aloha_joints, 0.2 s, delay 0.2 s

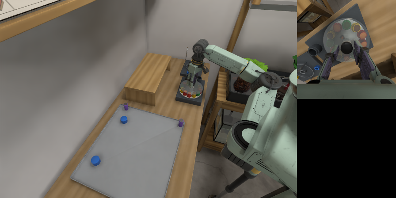R joints 89 102 -77 93 -77 102 -164, 619 -341 117, 0 0 -100, 16 99 0, 42. Torso joints 619. Base. Camera 295 427 762, 49 -51 -71, -74 -67 -3
[1.555, 1.784, -1.346, 1.627, -1.338, 1.774, -2.857, 0.35, 0.619, 0.000, 0.000, 0.000]

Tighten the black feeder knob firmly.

[1.555, 1.784, -1.346, 1.627, -1.338, 1.773, -2.857, 0.00, 0.619, 0.000, 0.000, 0.000]
